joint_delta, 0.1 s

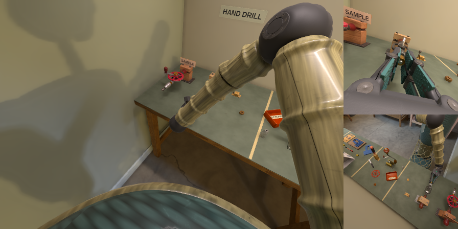R joints 116 -19 38 106 -143 -95 -28, 747 187 856, 99 -11 -3, -11 -99 0, 13. Torso joints 541. Base. Camera 121 37 1389, 60 32 -73, 47 -88 0

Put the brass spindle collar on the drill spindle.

R493499491487487493500487 T499 B500500500
